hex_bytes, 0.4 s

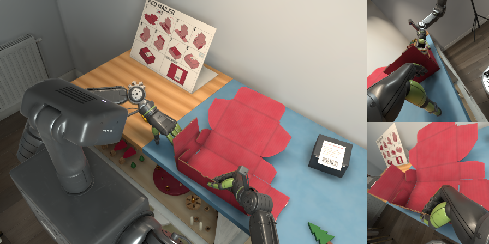R 102 985 684, -80 49 33, 50 26 83, 0, tips 16 24 124, 19 35 119, 4 41 122, -12 44 120, -27 49 109. L -57 996 847, 23 96 -17, -75 29 59, 96, tips 15 12 123, 21 -106 124, 4 -105 126, -13 -107 122, -27 -101 104. Base. Camera 1893, 0 72 70, 100 0 0

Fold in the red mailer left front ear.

7FE8058018017F37F9FFF8168227DC80B87385F7FA80F80B800800800800800800830A6E78467F7D474C000800800800800800800800800800800800800800800800800800800
